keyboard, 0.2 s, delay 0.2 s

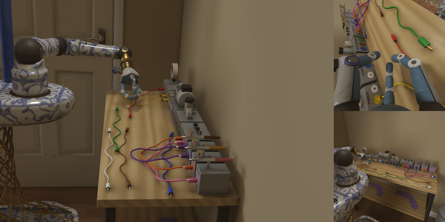R -119 587 1743, 25 60 -76, -18 80 58, 23, tips 0 -32 147, 12 7 146, -12 7 147. Base. Camera 660, 2 35 94, 100 -6 0

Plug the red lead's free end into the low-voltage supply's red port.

> a6 f7 s14 i1 e4 x1
